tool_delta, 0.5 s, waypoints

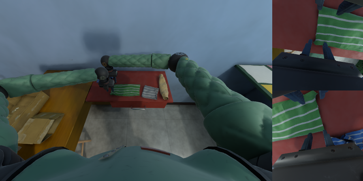R -212 616 585, 5 100 -6, -100 5 3, 37. L -223 620 485, 3 99 10, 100 -3 -4, 37. Base. Head 0 52. Camera 1435, 0 79 61, 100 0 0

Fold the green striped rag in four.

R499515504501502494503 L502500504498498493503 B500500500 E501500
